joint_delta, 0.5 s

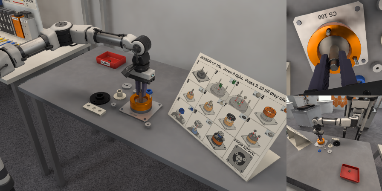R joints 2 97 91 81 -97 -90 -84, 673 -403 87, 0 0 -100, -1 100 0, 17. Torso joints 662. Base. Camera -76 -909 693, 69 46 -57, 55 -83 0

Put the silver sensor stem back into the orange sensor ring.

R500500500500500500500514 B500500500
